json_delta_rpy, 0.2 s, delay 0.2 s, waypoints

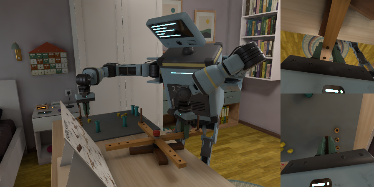R 483 -513 92, -2 -1 -100, 86 -51 -1, 9. L 432 114 59, -1 0 -100, -62 -78 0, 32. Base. Camera 1341 469 482, -81 -54 -22, -55 84 -3

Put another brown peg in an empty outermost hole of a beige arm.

{"right": {"position": {"x": 2.2, "y": 48.1, "z": 5.9}, "rotation": {"roll": -0.2, "pitch": -0.3, "yaw": 0.0}, "grip": 0.00}, "left": {"position": {"x": 16.4, "y": 17.7, "z": 0.0}, "rotation": {"roll": 0.1, "pitch": -0.5, "yaw": -9.1}, "grip": 0.21}, "base": {"forward": 0.1, "left": 0.1, "turn_left": 0.0}}
